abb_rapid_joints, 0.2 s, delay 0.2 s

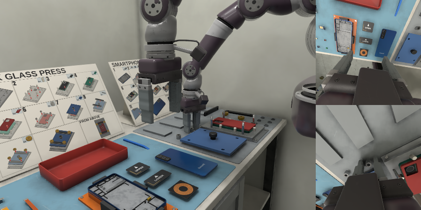R joints -24 47 31 65 0 36 43, 490 4 14, 1 1 -100, -33 -94 -1, 31. L joints 21 17 10 120 0 32 -20, 369 308 174, 1 0 -100, 2 -100 0, 88. Torso joints 802. Base. Camera 38 686 322, 65 -72 -25, -75 -66 -4
T_ROB_R: MoveAbsJ [-24.1,47.3,31.2,65.3,0.2,35.6,43.2], vmax, fine, tool0;
T_ROB_R: g_MoveTo 30.9;
T_ROB_L: MoveAbsJ [21.2,17.2,10.3,119.7,0.4,32.2,-20.5], vmax, fine, tool0;
T_ROB_L: g_MoveTo 88.3;
Set_torso [801.6];
Set_base [0.0,0.0,0.0];

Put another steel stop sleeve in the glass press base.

T_ROB_R: MoveAbsJ [-24.1,47.3,31.1,65.3,0.2,35.8,43.3], vmax, fine, tool0;
T_ROB_R: g_MoveTo 9.9;
Set_base [0.1,-0.2,0.0];
